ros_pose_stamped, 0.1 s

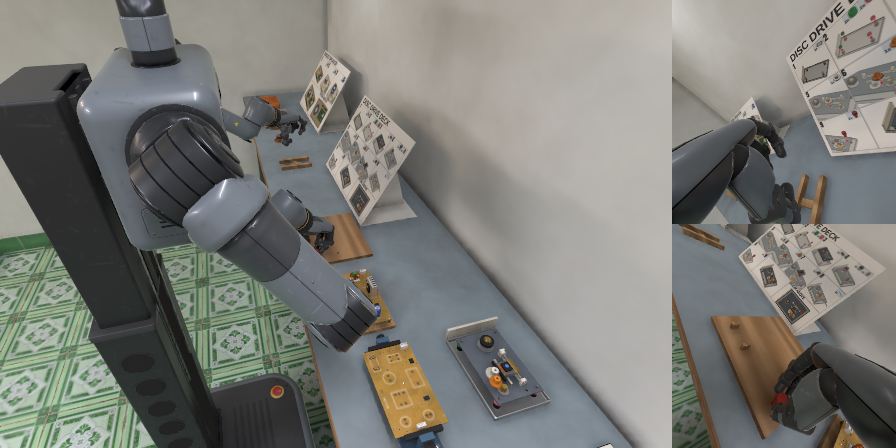R 308 133 40, -1 0 -100, 87 49 -1, 12, tips 17 31 123, 25 59 125, 6 59 124, -13 40 66. L 359 620 150, 20 28 -94, -74 -59 -33, 20, tips 17 -21 108, 26 -71 109, 6 -44 74, -13 -40 66. Base. Camera 132 -642 714, 23 77 -60, 96 -29 0
right_pose: {position: {x: 0.3078, y: 0.1334, z: 0.0401}, orientation: {x: -0.507, y: -0.862, z: 0.001, w: 0.003}}
right_gripper: {position: 0.0120}
right_thumb: {thumb_x: 0.0168, thumb_y: 0.0305, thumb_z: 0.1235}
right_index: {index_x: 0.0245, index_y: 0.0587, index_z: 0.1246}
right_middle: {middle_x: 0.0056, middle_y: 0.0594, middle_z: 0.1243}
right_ring: {ring_x: -0.0131, ring_y: 0.0400, ring_z: 0.0663}
left_pose: {position: {x: 0.3594, y: 0.6196, z: 0.1502}, orientation: {x: -0.892, y: 0.418, z: -0.030, w: 0.171}}
left_gripper: {position: 0.0197}
left_thumb: {thumb_x: 0.0174, thumb_y: -0.0215, thumb_z: 0.1076}
left_index: {index_x: 0.0262, index_y: -0.0715, index_z: 0.1086}
left_middle: {middle_x: 0.0056, middle_y: -0.0438, middle_z: 0.0744}
left_ring: {ring_x: -0.0131, ring_y: -0.0404, ring_z: 0.0663}
base: {forward: 0.0000, left: 0.0000, turn_left: 0.000}

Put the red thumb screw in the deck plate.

right_pose: {position: {x: 0.3076, y: 0.1334, z: 0.0397}, orientation: {x: -0.506, y: -0.862, z: 0.001, w: 0.004}}
right_gripper: {position: 0.0000}
right_thumb: {thumb_x: 0.0178, thumb_y: 0.0445, thumb_z: 0.1195}
right_index: {index_x: 0.0246, index_y: 0.0547, index_z: 0.1226}
right_middle: {middle_x: 0.0056, middle_y: 0.0534, middle_z: 0.1223}
right_ring: {ring_x: -0.0131, ring_y: 0.0400, ring_z: 0.0633}
left_pose: {position: {x: 0.3593, y: 0.6195, z: 0.1504}, orientation: {x: -0.892, y: 0.418, z: -0.030, w: 0.171}}
left_gripper: {position: 0.0202}
left_thumb: {thumb_x: 0.0175, thumb_y: -0.0215, thumb_z: 0.1076}
left_middle: {middle_x: 0.0056, middle_y: -0.0438, middle_z: 0.0745}
left_ring: {ring_x: -0.0134, ring_y: -0.0408, ring_z: 0.0661}
